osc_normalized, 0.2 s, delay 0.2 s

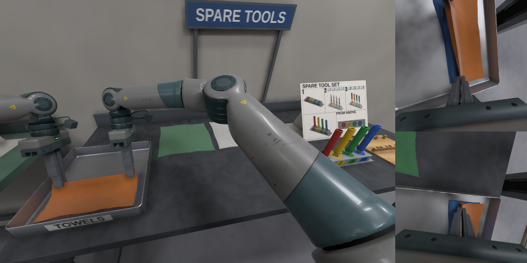R 553 145 45, -34 1 -94, -94 2 34, 4. L 555 368 43, -34 0 -94, -94 1 34, 4. Base. Head -11 32. Camera 144 -15 449, 83 -17 -53, -20 -98 0

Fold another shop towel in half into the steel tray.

[0.008, -0.004, -0.009, 0.000, 0.000, 0.000, 0.92, 0.007, 0.002, -0.006, 0.000, 0.000, 0.000, 0.92, 0.000, 0.000, 0.000, 0.000, 0.000]
